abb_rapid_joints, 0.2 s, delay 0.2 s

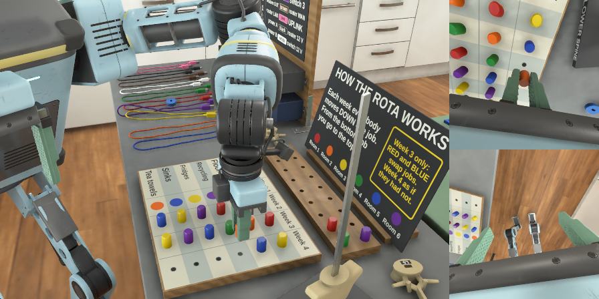R joints 151 27 -95 94 -64 97 -113, 492 -108 1044, 0 0 -100, 0 -100 0, 110. L joints -44 142 66 94 100 -74 113, 554 217 823, 0 0 -100, 87 -49 0, 16. Torso joints 327. Base. Camera 917 -196 1307, -60 62 -51, 72 69 -1
T_ROB_R: MoveAbsJ [150.7,27.4,-94.5,94.4,-64.4,96.6,-112.5], vmax, fine, tool0;
T_ROB_R: g_MoveTo 110.0;
T_ROB_L: MoveAbsJ [-44.0,142.2,65.7,94.4,99.9,-73.9,113.4], vmax, fine, tool0;
T_ROB_L: g_MoveTo 16.5;
Set_torso [326.8];
Set_base [0.0,0.0,0.0];

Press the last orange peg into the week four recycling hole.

T_ROB_R: MoveAbsJ [150.6,27.4,-94.5,94.3,-64.4,96.6,-112.6], vmax, fine, tool0;
T_ROB_L: MoveAbsJ [-45.2,142.5,65.0,94.0,99.0,-72.3,113.4], vmax, fine, tool0;
T_ROB_L: g_MoveTo 0.5;
Set_base [0.0,0.1,0.0];
